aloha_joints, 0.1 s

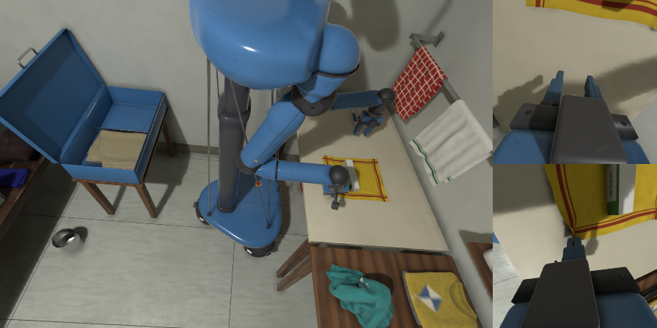R joints 9 -26 128 15 -84 -101, 344 -199 310, 34 21 -92, 94 0 34, 2. L joints -9 17 96 1 -113 -80, 522 140 362, 0 -1 -100, -100 0 0, 43. Torso joints 666. Base. Camera -110 -730 1215, 6 58 -81, 99 4 10
[-0.165, 0.299, 1.676, 0.011, -1.977, -1.402, 0.45, 0.159, -0.458, 2.231, 0.265, -1.463, -1.755, 0.02, 0.666, 0.000, 0.000, 0.000]

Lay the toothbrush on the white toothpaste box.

[-0.053, 0.309, 1.657, 0.001, -1.965, -1.517, 0.40, 0.157, -0.457, 2.230, 0.263, -1.464, -1.752, 0.00, 0.666, 0.000, 0.000, 0.000]
